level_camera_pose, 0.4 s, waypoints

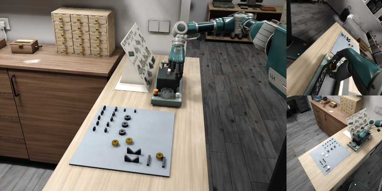R 187 562 1219, -2 100 -1, -13 -1 -99, 32, tips 15 23 124, 24 70 126, 6 71 125, -10 40 66, -21 39 59. Base. Camera 695, 1 49 87, 100 -2 0
R547640555498600499487499401032t500500500i500500500m500500500r500500500l500500500 B500500500

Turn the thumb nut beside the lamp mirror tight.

R547640555498600499486499401018t500507500i500490500m500492500r500500499
